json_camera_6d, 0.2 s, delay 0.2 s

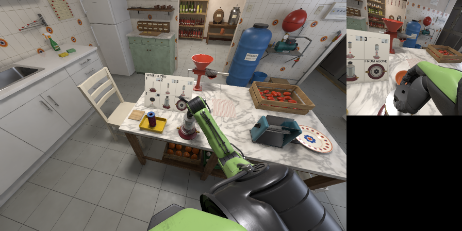R 113 -22 758, -26 46 85, 68 -54 50, 36, tips 14 21 124, 24 72 125, 6 72 124, -10 40 58. Base. Camera 1566, 0 -68 -74
{"arm": {"position": [0.113, -0.022, 0.758], "rotation": [-0.689, -0.704, 0.173, 0.677, -0.541, 0.499], "gripper": 0.036, "thumb": [0.014, 0.021, 0.124], "index": [0.024, 0.072, 0.125], "middle": [0.006, 0.072, 0.124], "ring": [-0.010, 0.040, 0.058]}, "base": [0.000, 0.000, 0.000]}

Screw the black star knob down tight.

{"arm": {"position": [0.110, -0.023, 0.758], "rotation": [-0.980, -0.045, 0.192, 0.164, -0.727, 0.667], "gripper": 0.045, "thumb": [0.013, 0.016, 0.124], "index": [0.024, 0.076, 0.126], "middle": [0.006, 0.077, 0.124], "ring": [-0.010, 0.041, 0.060]}, "base": [0.000, 0.000, 0.000]}
